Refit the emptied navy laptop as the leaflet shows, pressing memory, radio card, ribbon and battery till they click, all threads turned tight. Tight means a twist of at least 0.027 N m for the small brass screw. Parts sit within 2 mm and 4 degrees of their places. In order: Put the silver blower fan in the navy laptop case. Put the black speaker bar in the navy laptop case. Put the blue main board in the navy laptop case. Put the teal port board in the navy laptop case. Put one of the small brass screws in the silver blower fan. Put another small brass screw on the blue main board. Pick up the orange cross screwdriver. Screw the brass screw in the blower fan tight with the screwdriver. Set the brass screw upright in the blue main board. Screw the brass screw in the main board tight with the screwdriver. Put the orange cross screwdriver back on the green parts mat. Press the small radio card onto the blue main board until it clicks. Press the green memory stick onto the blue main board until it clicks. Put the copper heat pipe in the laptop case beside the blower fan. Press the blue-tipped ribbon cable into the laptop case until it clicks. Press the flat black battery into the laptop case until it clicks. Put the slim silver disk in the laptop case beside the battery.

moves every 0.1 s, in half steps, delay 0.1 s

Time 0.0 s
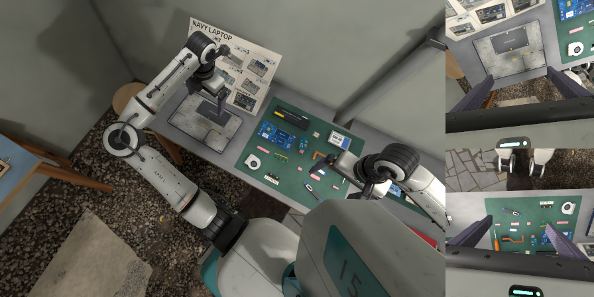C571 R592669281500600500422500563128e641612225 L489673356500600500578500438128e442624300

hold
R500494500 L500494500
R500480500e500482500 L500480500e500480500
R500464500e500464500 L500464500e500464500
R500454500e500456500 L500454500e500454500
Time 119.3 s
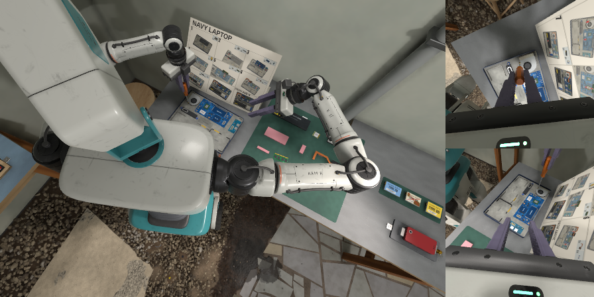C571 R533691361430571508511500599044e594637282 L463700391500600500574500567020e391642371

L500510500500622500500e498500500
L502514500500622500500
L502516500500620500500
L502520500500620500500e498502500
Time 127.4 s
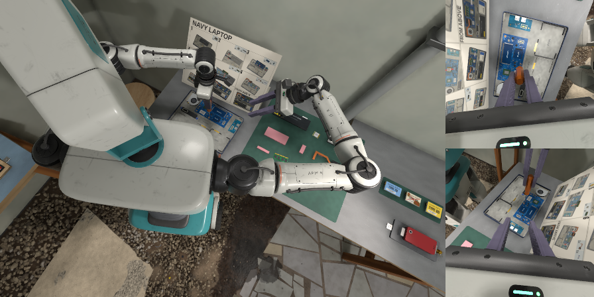C571 R533691361430571508511500599044e594636282 L490700371500600501470501404020e414634370

L498508498498620500500e498504500
L496508496498620502500e500506500
L496508496500620502500e500504500
L496508498500620502500e498502500
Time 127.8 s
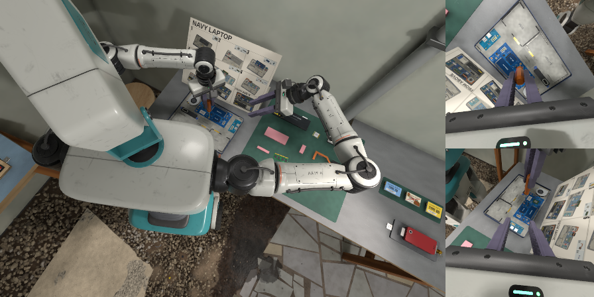C571 R533691361430571508511500599044e594636282 L490700370501600501403501474020e414634370

L496508500498618502500e500504500
L496508500498618502500e500506500
L494508500500620502500e502502500
L494508500500612502500
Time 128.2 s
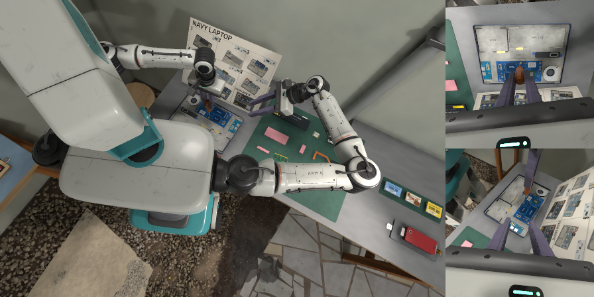C571 R533691361430571508511500599044e594636282 L490700370501600500413501550020e414635370

L496502502500570502500
L496498500498518504500
L498498500498454502500
L502498500500406500500
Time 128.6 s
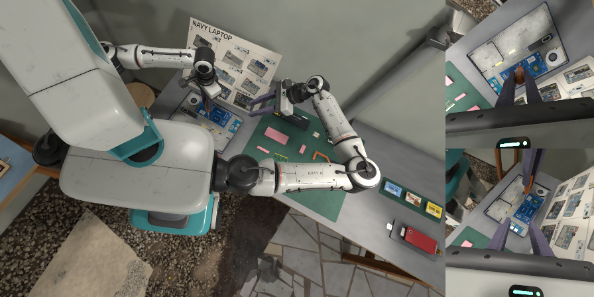C571 R533691361430571508511500599044e594636282 L489700370500600499436500577020e414635370

L502498498500386500500e500496500
L502500498500382500500
L504500500500382500500
Re500502500 L504500500500384500500e504496498
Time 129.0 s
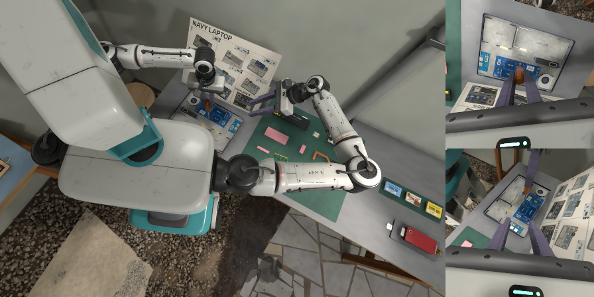C571 R533691361430571508511500599044e594636282 L489700370500600500400500502020e414634370

L502500502500382500500
L500500500500382500500
Re500502500 L500500500500382500500e502496500
L502500502500382502500
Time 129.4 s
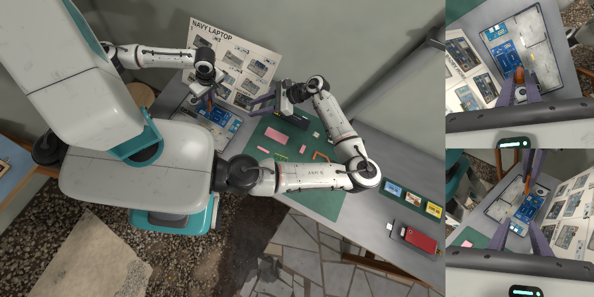C571 R533691361430571508511500599044e594636282 L490700370501600500436500423020e414634370

L502500502498382500500
L500498502500382500500e498496500
L498500504500382500500
L500500502500382500500
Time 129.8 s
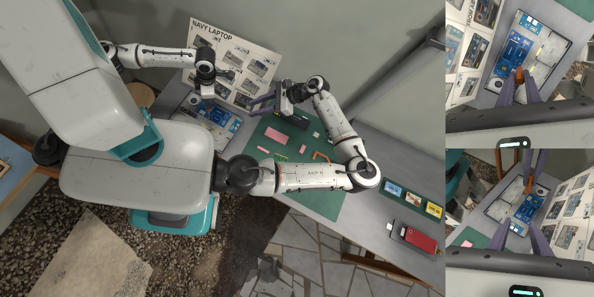C571 R533691361430571508511500599044e594636282 L490700371500600500520500402020e414634370

L500500502500382500500e498496500
L500500502500382500500
L498500502500382500500
L498500500500382500500e500498500
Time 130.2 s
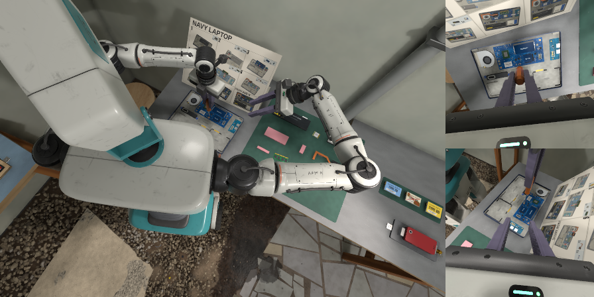C571 R533691361430571508511500599044e594636282 L490700371500600500593500464020e414633370

L498498500500382500500
L498498498500382500500e498492500
L498500498500382498500
L498502500500390498500
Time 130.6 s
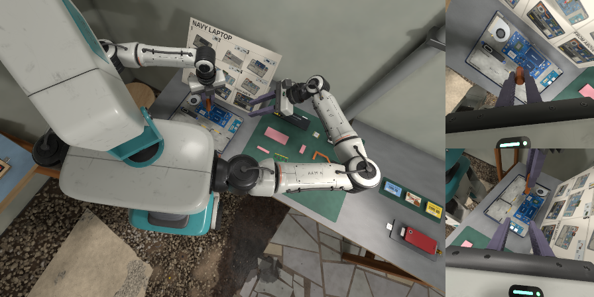C571 R533691361430571508511500599044e594636282 L489700371499600501591500541020e414632370

L498506500498430500500
L498510500
L500508498500496500500
hold
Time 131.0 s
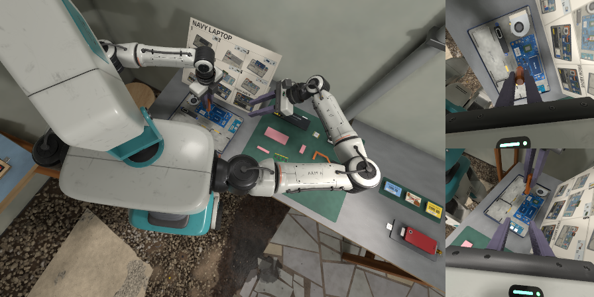C571 R533691361430571508511500599044e594636282 L489700371500600500566500575020e414633370

hold
L500508500
hold
L500508500500520500500
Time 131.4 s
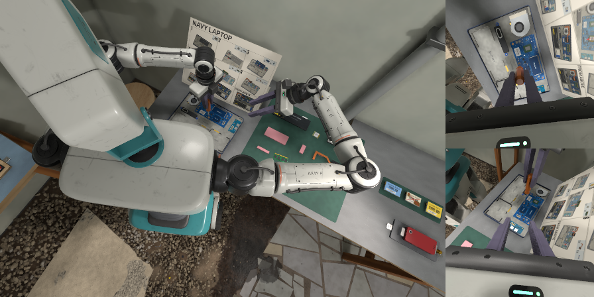C571 R533691361430571508511500599044e594636282 L489700371500600500566500575020e414633370

L500508500500566500500e502502500
L502508500500604500500e500502500
L502508500500618500500e500504500
L502508500500620500500e500504500
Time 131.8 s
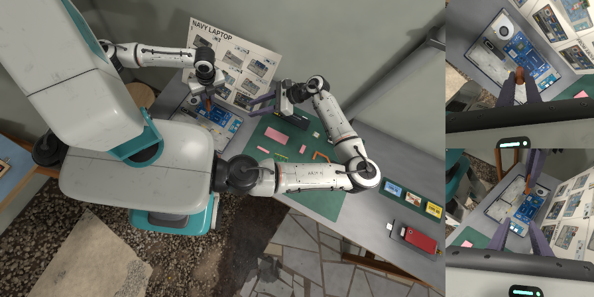C571 R533691361430571508511500599044e594636282 L489700371500600500598500520020e414633370

L502508500500622500500e500504500
L504508500500622500500e500508500
L504508498500620500500e500508500
L504508498500620498500e502504500
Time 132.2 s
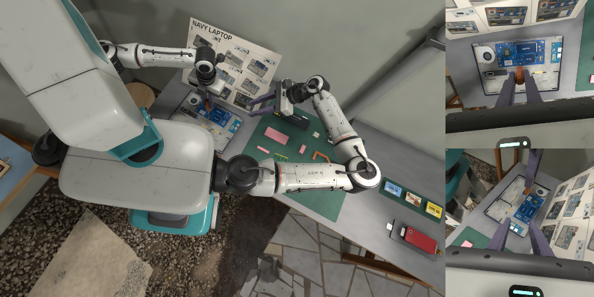C571 R533691361430571508511500599044e594636282 L489700371500600500583500444020e414633370

L502508498500622498500e498506502
Re500504498 L502508498500622498500e498506500
L502508496498622498500e502504500
L502508496498620500500
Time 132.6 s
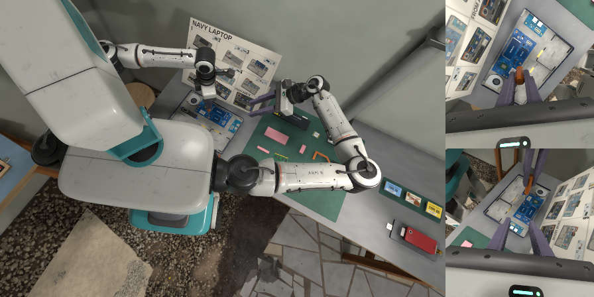C571 R533691361430571508511500599044e594636282 L490700371500600500508500400020e414633370

L502508496500620500500
L500508496498622498500
L500508496498622498500e496506502
L498508496498622500500e494502502
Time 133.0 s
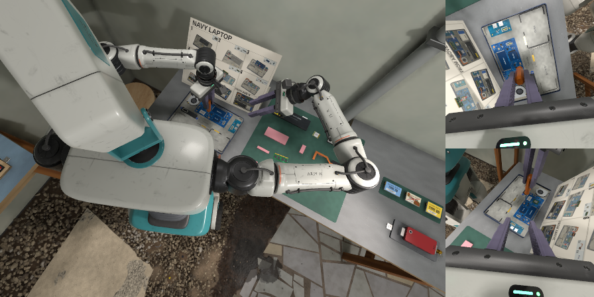C571 R533691361430571508511500599044e594637282 L490700370500600501420500440020e414634370

L498508496498622500500e500504500
L498508496498620500500e498508502
L498508498498620500500e498506500
L496508498496622500500e498506502
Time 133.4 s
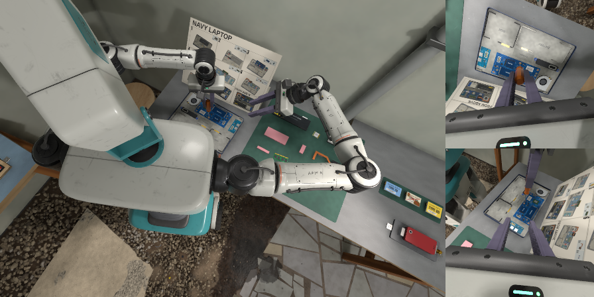C571 R533691361430571508511500599044e594636282 L489700370500600501403500525020e414634370

L496508500498622502500e498506500
L498506498498602502500e498504500
L498500498498556502500
L498498498498500502500
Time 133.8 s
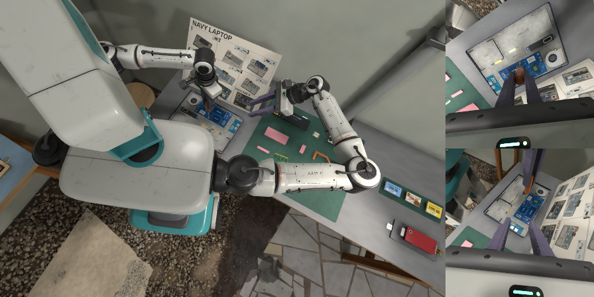C571 R533691361430571508511500599044e594636282 L489700370500600501441500580020e414634370

L498496498498440500500
L500498498498398500500e500498500
L502500500500384500500
L502500500500382502500
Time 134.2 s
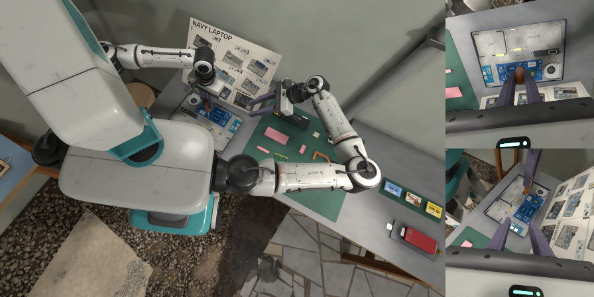C571 R533691361430571508511500599044e594636282 L489700370500600500408500539020e414634370

Re500502500 L502500500500382500500e504494498
L502500500500382500500
L502498500500382500500
L502498502500382500500e500498500
